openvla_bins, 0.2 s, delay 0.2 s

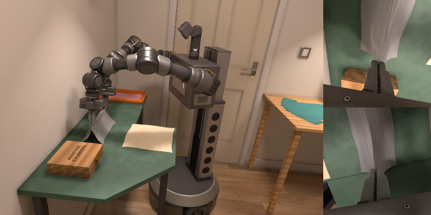R -325 -4 1303, -8 96 27, -99 -10 6, 2. L -344 75 1119, -9 97 24, 99 11 -6, 2. Base. Camera 642, 7 -91 -40

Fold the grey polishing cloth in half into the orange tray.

128 122 125 128 128 128 3 128 122 125 128 128 128 4 128 128 128
